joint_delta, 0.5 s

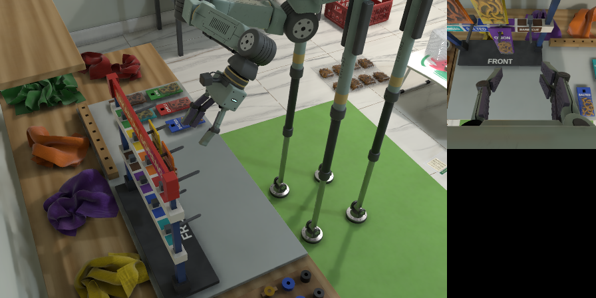R joints 11 106 -78 107 -111 99 91, 705 333 986, 63 2 -77, 4 -100 0, 72. Torso joints 600. Base. Camera 1017 1165 1742, -31 -67 -68, -91 41 0

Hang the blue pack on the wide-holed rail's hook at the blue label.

R668447535543698491408500 T499 B500500500
